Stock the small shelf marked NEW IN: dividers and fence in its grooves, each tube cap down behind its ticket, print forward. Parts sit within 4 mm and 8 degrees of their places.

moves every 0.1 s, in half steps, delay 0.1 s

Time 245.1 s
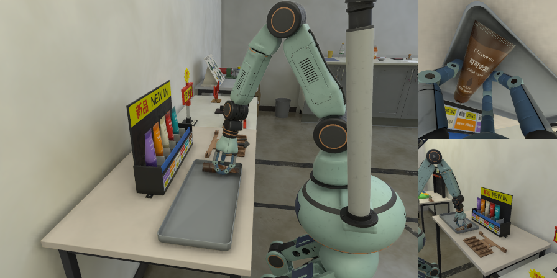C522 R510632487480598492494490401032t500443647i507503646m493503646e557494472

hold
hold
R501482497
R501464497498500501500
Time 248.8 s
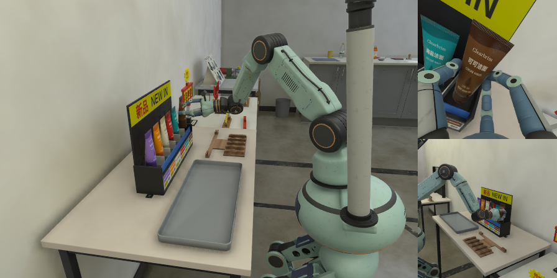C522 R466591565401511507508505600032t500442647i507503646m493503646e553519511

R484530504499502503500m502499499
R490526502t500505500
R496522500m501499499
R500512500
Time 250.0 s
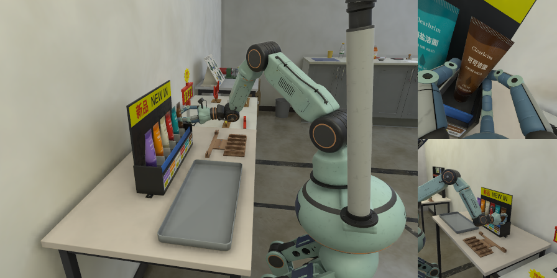C522 R463599565401509508509506599038t500437646i509503646m492504646e550525514

Rm499501501
Rt500499500i500501500
Rt500500501i499501501m501499500
hold
Ri499501500
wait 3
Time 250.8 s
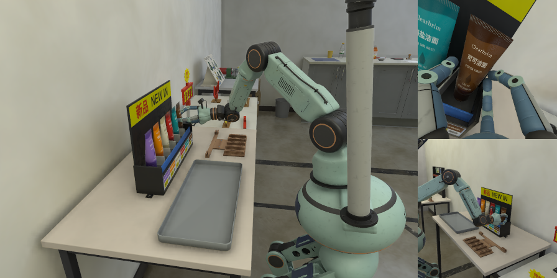C522 R463599565401509508509506599040t500434647i509505646m491505647e550525514

R503498503
R513496501
R527494497
R550488496
R567484494
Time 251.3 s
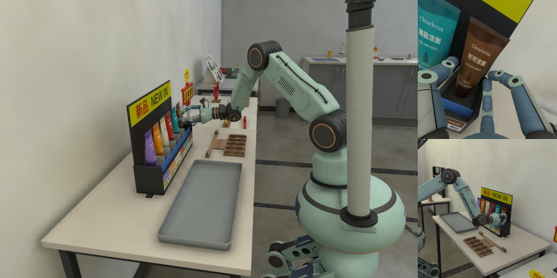C522 R466598566401509508509506599040t500434647i509505646m491505647e552523514

R575476493
R575472493
R572468491
R568466491
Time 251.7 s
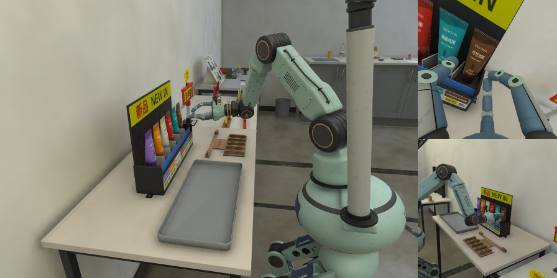C522 R484592564401509508509505599040t500434647i509505646m491505647e562514512

R552474496
R533482497
R514492498
hold
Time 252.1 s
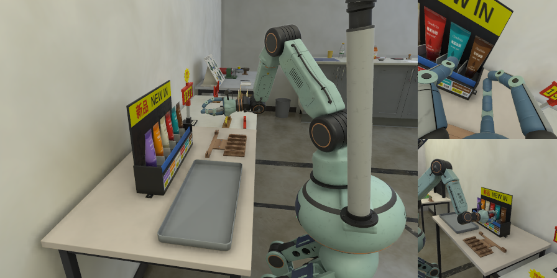C522 R494587563401509508509505599040t500434647i509505646m491505647e566510510

R500500500
hold
hold
hold
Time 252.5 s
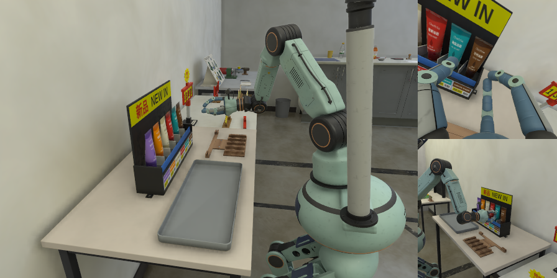C522 R494587563401509508509506599040t500434647i509505646m491505647e566510510

hold
hold
hold
hold
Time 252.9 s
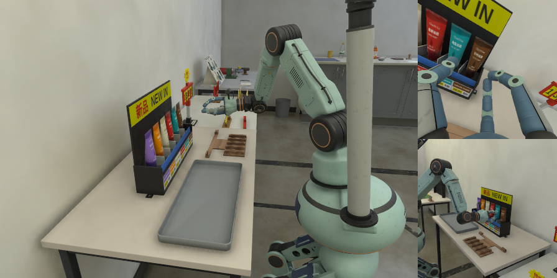C522 R494587563401509508509505599040t500434647i509505646m491505647e566510510

done
